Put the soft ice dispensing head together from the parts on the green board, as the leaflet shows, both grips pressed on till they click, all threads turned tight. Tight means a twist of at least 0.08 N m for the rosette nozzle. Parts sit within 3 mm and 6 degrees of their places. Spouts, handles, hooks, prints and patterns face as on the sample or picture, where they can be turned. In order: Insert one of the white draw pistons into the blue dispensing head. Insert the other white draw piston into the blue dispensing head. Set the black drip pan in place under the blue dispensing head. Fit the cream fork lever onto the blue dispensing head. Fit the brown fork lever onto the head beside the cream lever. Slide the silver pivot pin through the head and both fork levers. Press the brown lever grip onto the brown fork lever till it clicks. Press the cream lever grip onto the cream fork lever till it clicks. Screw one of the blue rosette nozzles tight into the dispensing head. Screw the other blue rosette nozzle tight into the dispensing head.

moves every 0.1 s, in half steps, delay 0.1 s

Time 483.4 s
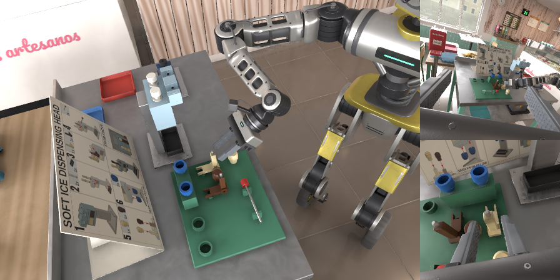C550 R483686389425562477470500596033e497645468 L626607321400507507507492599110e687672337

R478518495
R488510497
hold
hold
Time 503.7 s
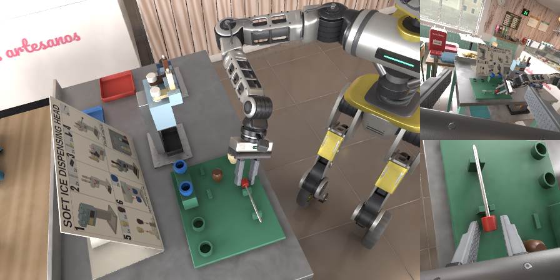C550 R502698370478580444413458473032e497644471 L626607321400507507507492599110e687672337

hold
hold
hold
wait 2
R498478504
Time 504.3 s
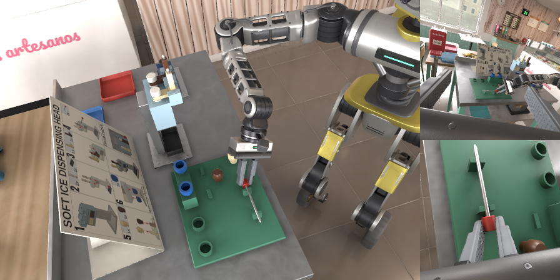C550 R502698370478580444413458473018e497645471 L626607321400507507507492599110e687672337

R496456509500498500500
R489450530499496502500
R481458555498492506500
R472458575497488507500
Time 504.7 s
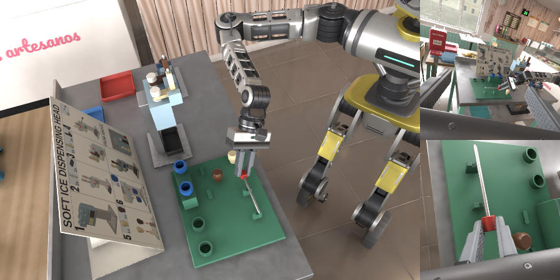C550 R500690375478580443414457472018e497642474 L626607321400507507507492599110e687672337

R466456588497486507500
R465456591497486507500
R466458592494486508500
R466458592496486509500
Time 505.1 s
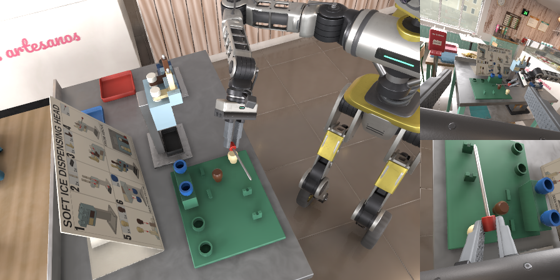C550 R493681393480577439420451465018e502640496 L626607321400507507507492599110e687672337

R464456593497486507500
R464456593497486507500
R464458593496486509500
R462458593496490509500
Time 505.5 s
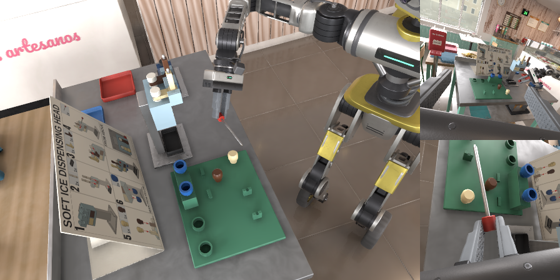C550 R486671413482573434427445459018e514639516 L626607321400507507507492599110e687672337

R458456591496494509500
R451456588498498510500
R447458586499502508500e536512527
R442458584497508507500e530512522
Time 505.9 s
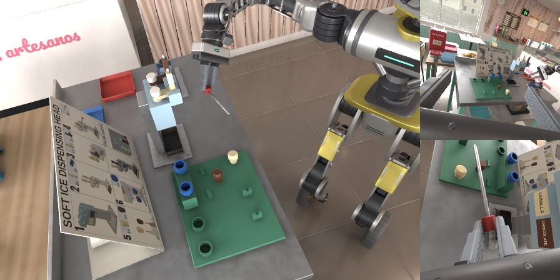C550 R476662433479570432433439458018e526640527 L626607321400507507507492599110e687672337

R436458581497514507500e523510517
R433460580496518509500e514510508
R432460582496520509500
R432458582497520507500
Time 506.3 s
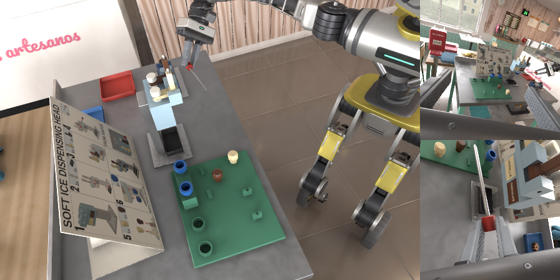C550 R463653450468566432432434467018e531643531 L626607321400507507507492599110e687672337

R432460577497520507500
R432466560497518507500
R435474539498514506500
R444484513
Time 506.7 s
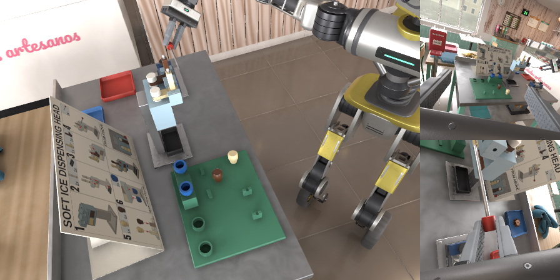C550 R448645465456563436432430478018e531642531 L626607321400507507507492599110e687672337

R459494495
R478500490
hold
hold
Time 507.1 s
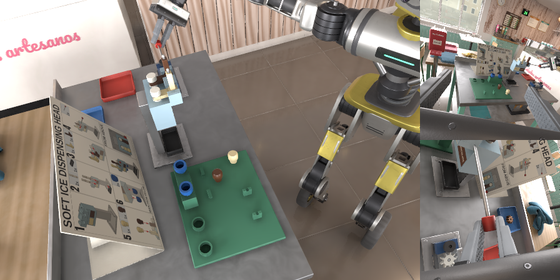C550 R441644465455563437432430479018e525641527 L626607321400507507507492599110e687672337

R500500500
R501500498
R504500491502500501500
R506498481
R508498477
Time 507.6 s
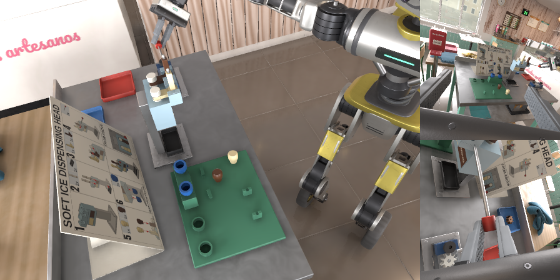C550 R441644464454563437432429479018e525641527 L626607321400507507507492599110e687672337

R507500479
R505500489
R501500494
hold
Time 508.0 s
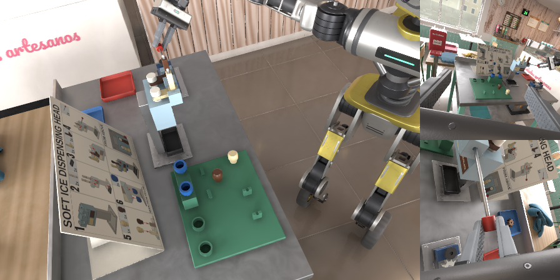C550 R443644460454563437433429478018e525640526 L626607321400507507507492599110e687672337

R500500500
R501500498
R505500483
R511500464
R514500452
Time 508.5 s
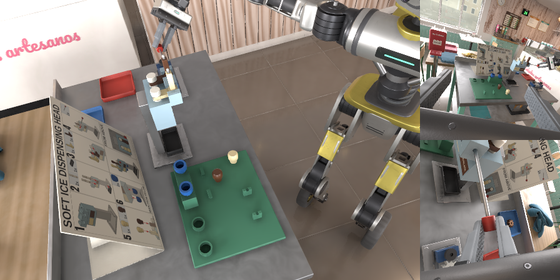C550 R443644459454563437432429479018e524640526 L626607321400507507507492599110e687672337

R515500450
R516500448
R516500448
R516500448
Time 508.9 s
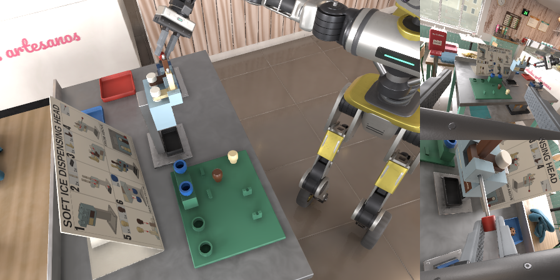C550 R446644448454563437432429478018e522639524 L626607321400507507507492599110e687672337

R515500450
R514500454
R512500462
R507500479
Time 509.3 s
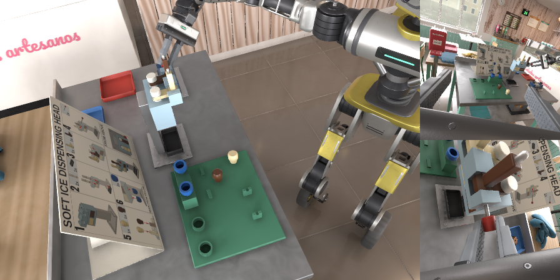C550 R449644438454563437433429478018e519638521 L626607321400507507507492599110e687672337

R503500493
hold
hold
R500500500500498500512
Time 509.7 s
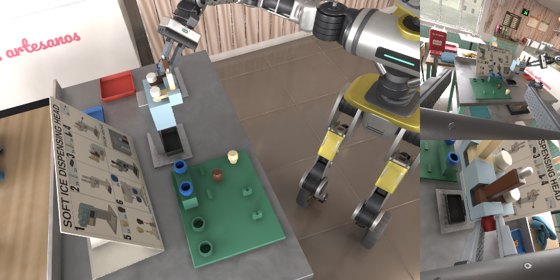C550 R450644435454563437433429479018e518638520 L626607321400507507507492599110e687672337

hold
R500500500500500500500
hold
R501498503
R511484516
R526470526498502499516
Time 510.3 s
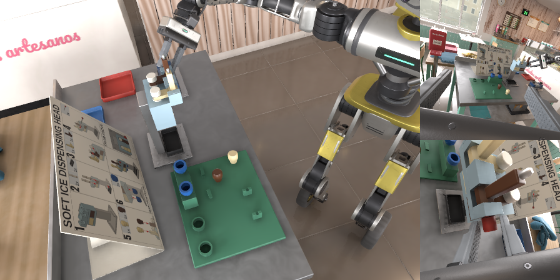C550 R450644435454563437433429478030e518638520 L626607321400507507507492599110e687672337

R549468517494508493500e513508516
R568474495491516485500e509508510
R573490468487522479500e499502502
R567508451486524477500e492496494
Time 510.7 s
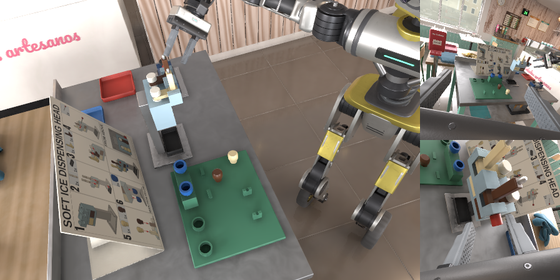C550 R460638437454563437428432485046e521639523 L626607321400507507507492599110e687672337

R557530440485524474500e486494487
R546546435485524474500e481494483
R536562433483526473500e479496478
R529574432483526475500
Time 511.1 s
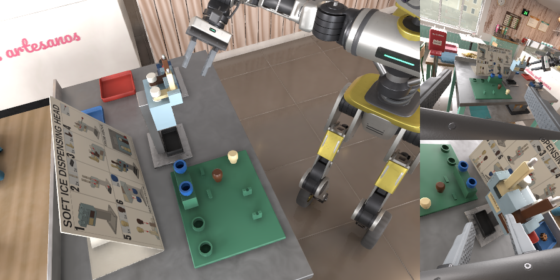C550 R472643425454565439416446505046e518638521 L626607321400507507507492599110e687672337

R526580431484524476500
R525580428485524474500
R525580428485526474500
R524580430483526475500
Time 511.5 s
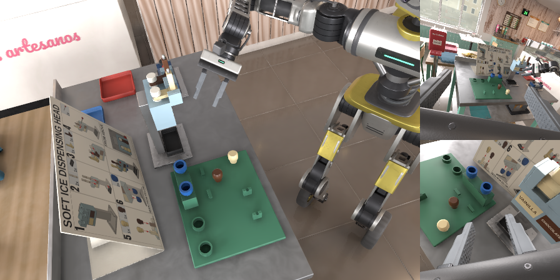C550 R478660411455566440411464527046e512638513 L626607321400507507507492599110e687672337

R524578430483526475500
R524578430484526476500e462512431
R525576432486524477500e468512429
R523568438486522477500
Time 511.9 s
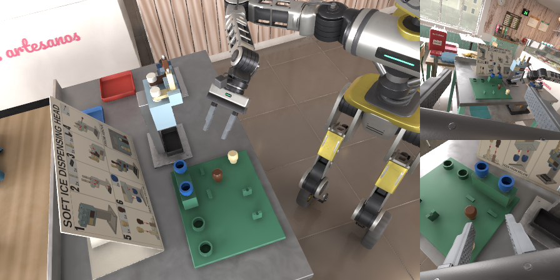C550 R483677395456567441413484547046e504641500 L626607321400507507506492599110e687672337

R516556453488518482500
R510538467492514488500
R506518485
R502504494
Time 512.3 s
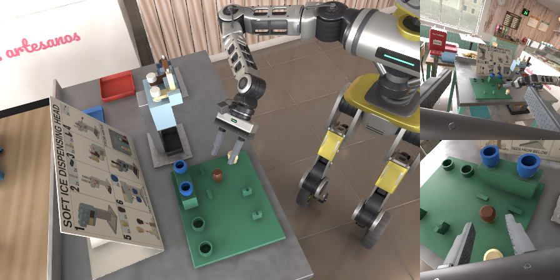C550 R487689385457568441419499559046e500645488 L626607321400507507506492599110e687672337

hold
hold
R492510492
R486522481
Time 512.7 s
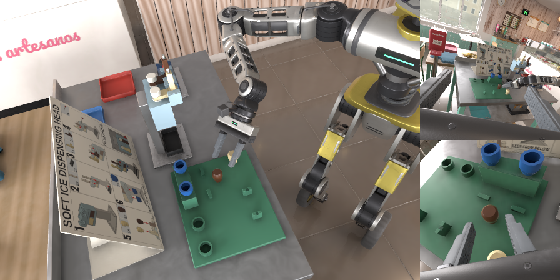C550 R487689384457568441419500559046e500645487 L626607321400507507507492599110e687672337

R483532475
R481532474
R482528477
R486522481
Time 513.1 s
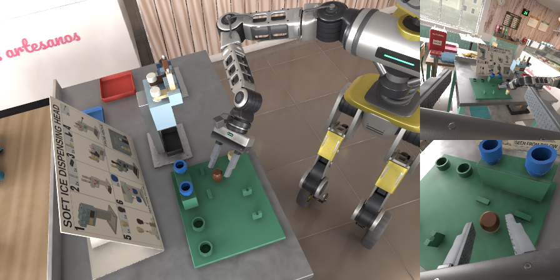C550 R483696379457568441419500559046e499647482 L626607321400507507507492599110e687672337

R494512489
hold
R500500500
R500498500500500500460
R500500500500500500460
R500500500500500500460
hold
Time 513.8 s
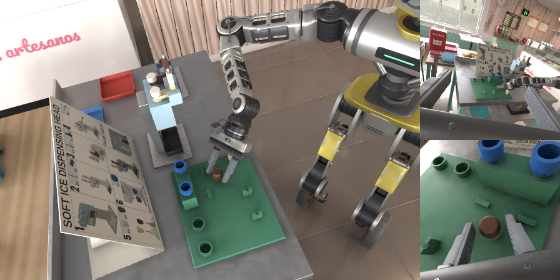C550 R482698377457568441419500559046e499649480 L626607321400507507507492599110e687672337

hold
hold
R500500500500500500471
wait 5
R499478502
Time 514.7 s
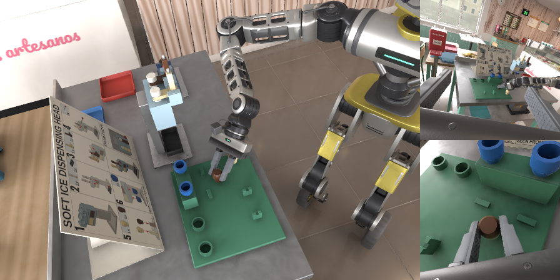C550 R482698377457568441419500559028e499649480 L626607321400507507507492599110e687672337

R497454507500502500500
R495434517500506500500
R494424530500508500500
R491414540500508500500
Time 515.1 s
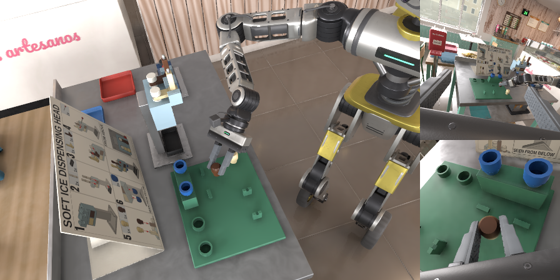C550 R481690379456568442421500561028e499646482 L626607321400507507507492599110e687672337

R489408545500510500500e506462537
R488406547500512500500
R488406547500512500500
R488408547500510500500
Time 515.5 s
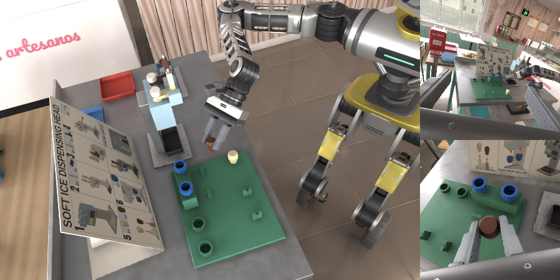C550 R479671388451568445425500566028e500639489 L626607321400507507507492599110e687672337

R488408547500510500500
R486406548500512500500
R483406549502512501500
R481408548502512501500
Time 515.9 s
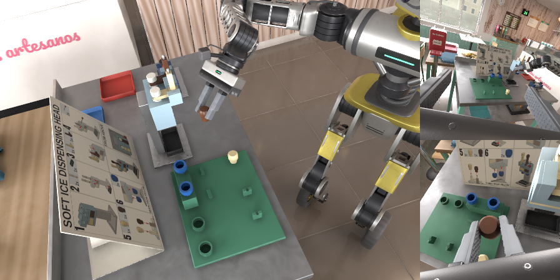C550 R477651398447568449431500572028e502635495 L626607321400507507507492599110e687672337

R477410549500512500500
R471412551500514500500
R467414551500514500500
R455420548500514500500e502472494
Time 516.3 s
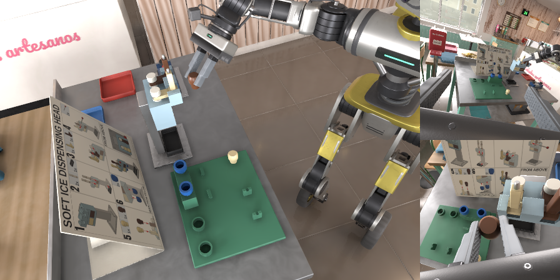C550 R472631409443568454438500578028e503631496 L626607321400507507507492599110e687672337

R443428547500516500500
R436440542500514500500
R439454535500512500500
R450476529499510502500
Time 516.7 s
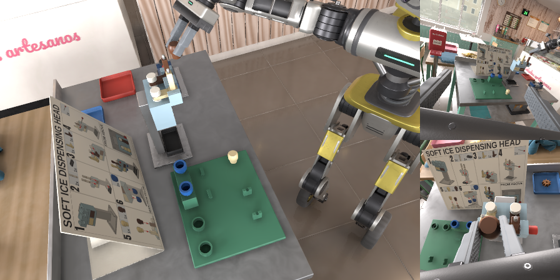C550 R461616419439569460446500584028e503626494 L626607321400507507507492599110e687672337

R467498525501508503500
R481516518
R492524509500502500500
R498518504
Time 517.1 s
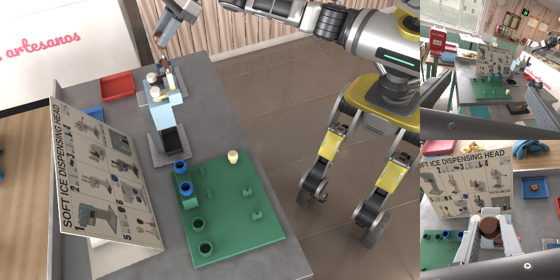C550 R453614424436568464451499587028e503626494 L626607321400507507507492599110e687672337

hold
R500502500
hold
hold
hold
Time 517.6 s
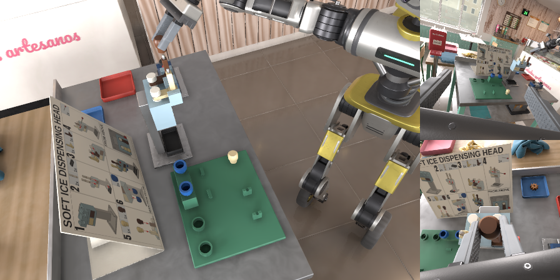C550 R453617425436568464451500587028e503627496 L626607321400507507507492599110e687672337

R501510498
R501520498501502498500
R498526499
R498526499
R498528499
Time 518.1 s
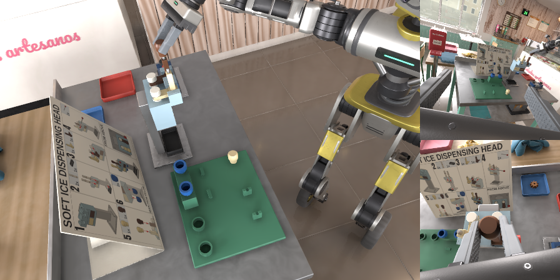C550 R453620424437569465452500588028e503628496 L626607321400507507507492599110e687672337

R497530497
R494536498
R493542497
R494520498
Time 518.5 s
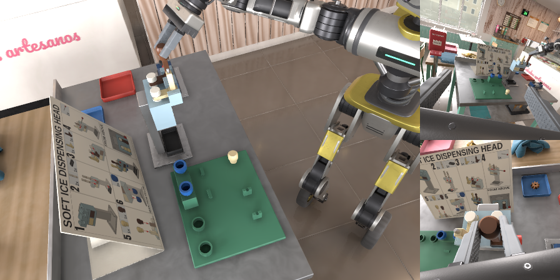C550 R453622424435566464452500588028e504630499 L627607321400507507507492599110e687672337

R498496499
R498492499
R502492501
hold
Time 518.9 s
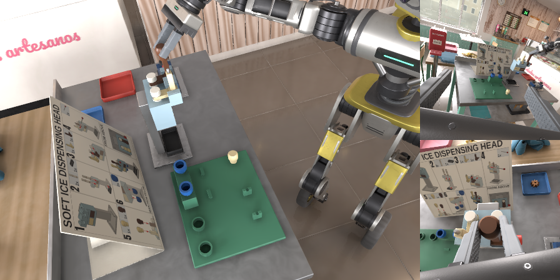C550 R452622424437569465452500588028e504629497 L626607321400507507507492599110e687672337

hold
R502494501
R502498501500500500500
hold
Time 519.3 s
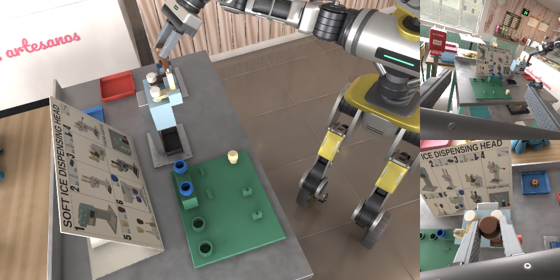C550 R452622424437569465452500588028e504629497 L626607321400507507507492599110e687672337

hold
hold
hold
R500500500
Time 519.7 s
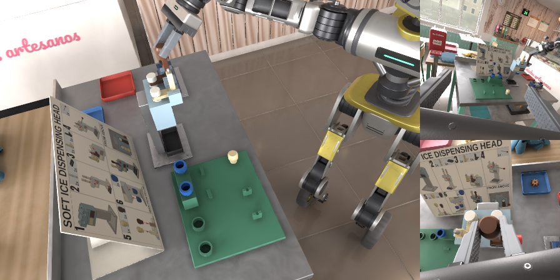C550 R452622424437569465452500588028e504629497 L626607321400507507507492599110e687672337

hold
hold
hold
R502500501500500500512
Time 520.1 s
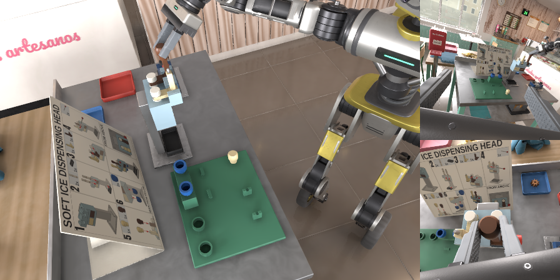C550 R452622424437569465452500588028e504629497 L626607321400507507507492599110e687672337

hold
hold
R500500500
R506492502
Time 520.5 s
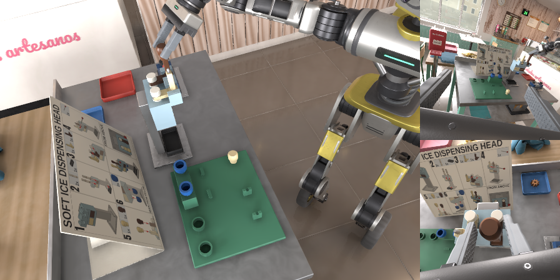C550 R453622424437569465452500588040e504629497 L626607321400507507507492599110e687672337

R519474511
R537468520500498500506
R551482529
R554508526500498500500
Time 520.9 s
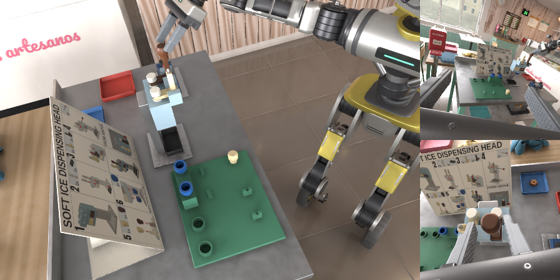C550 R457618426437569465451500587046e504628498 L626607321400507507507492599110e687672337

R550540511499490502500
R542568490499482502500
R538586473497472501500
R538594462497464501500
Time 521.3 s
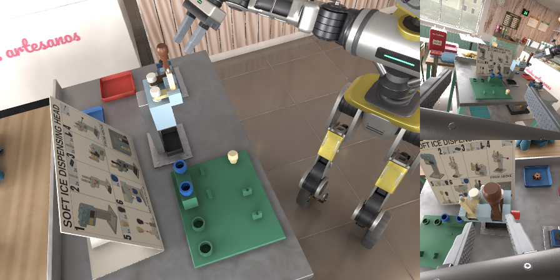C550 R467625429439568460445500584046e508633506 L626607321400507507507492599110e687672337

R540596458497462501500
R542596457496462500500
R542596457496462500500
R542598459497462501500
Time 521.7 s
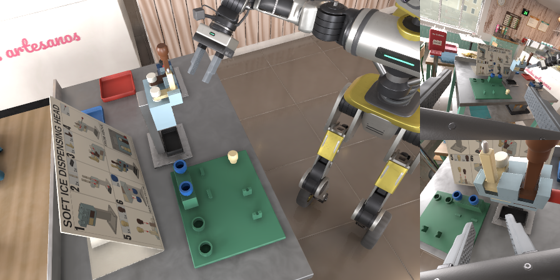C550 R476645420451566444425501566046e514638516 L626607321400507507507492599110e687672337

R542598459497460503500
R544596460497460503500
R544596460495462502500
R543594462496464500500
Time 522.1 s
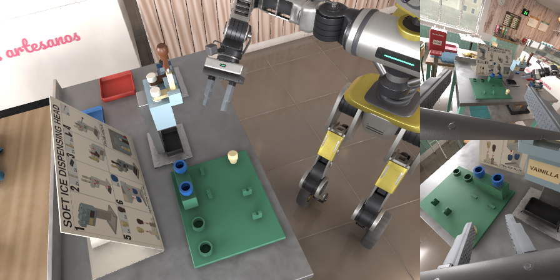C550 R485666411468564431409501542046e517639520 L626607321400507507507492599110e687672337

R540590463497464501500
R536580468497468501500
R527560477497476501500
R517538486497486501500
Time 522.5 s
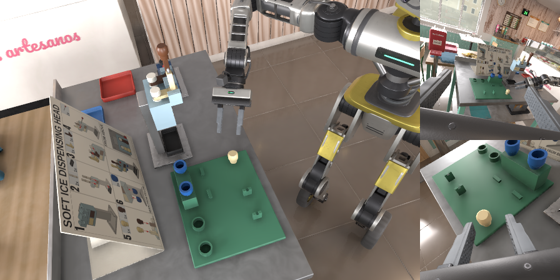C550 R493685404486562423402501518046e514640516 L626607321400507507507492599110e687672337

R508516492499494502500
hold
hold
hold
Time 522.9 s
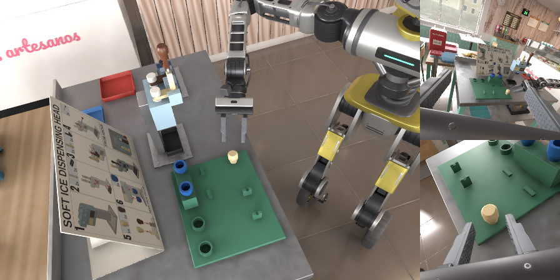C550 R496690402491562422401500511046e513640514 L626607321400507507507492599110e687672337

hold
R498510488
R498522475500498500500
R498528464
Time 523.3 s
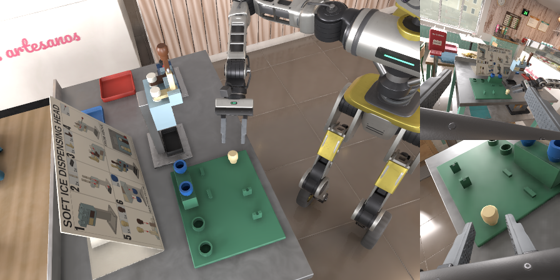C550 R495691400491562422401500511046e512641513 L626607321400507507507492599110e687672337

R496528463
R496526468e478504464 Le500500500
R497520477500498500500
R497508488
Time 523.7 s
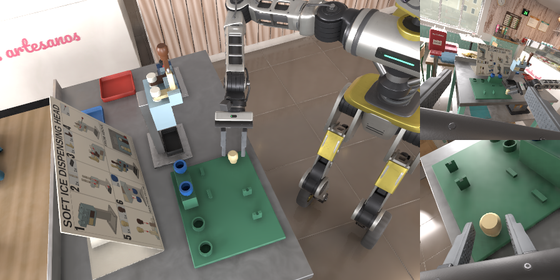C550 R495697393492562422401500510046e507643505 L626607321400507507507492599110e687672337

R500504496
hold
R500500500
hold
R500500500500500500460
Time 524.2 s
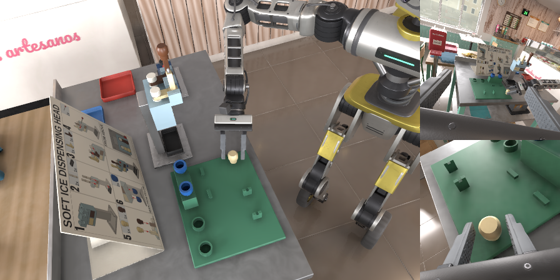C550 R495698392492562422400500509046e506643503 L626607321400507507507492599110e687672337

R500500500500500500460
R500500500500500500460
hold
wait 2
R499478502500502500500
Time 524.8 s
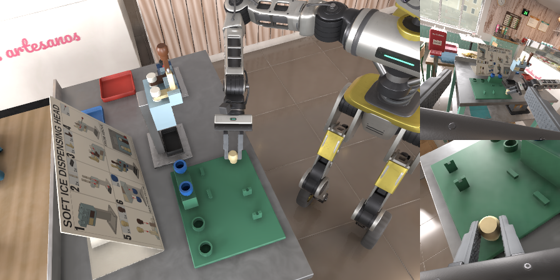C550 R495698392492562422400500509028e506643503 L626607321400507507507492599110e687672337

R497454503500504500500
R488434508500512500500
R477422512500520500500
R471412518500526500500
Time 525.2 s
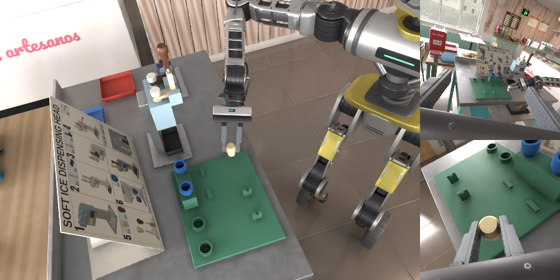C550 R493688393488562422401500516028e507642506 L626607321400507507507492599110e687672337

R467406521500530500500
R466402522500530500500
R464400522500532500500
R466402522500532500500
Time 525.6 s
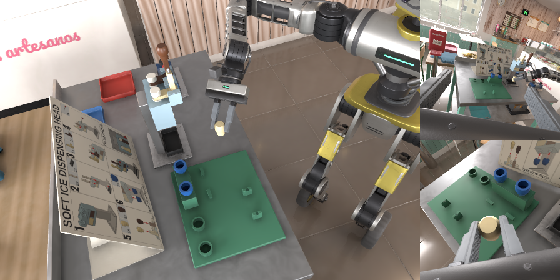C550 R486667398471562427407500536028e509639509 L626607321400507507507492599110e687672337

R466402522500532500500
R466402522500532500500
R466402522500534500500
R465402524500534500500e485470465
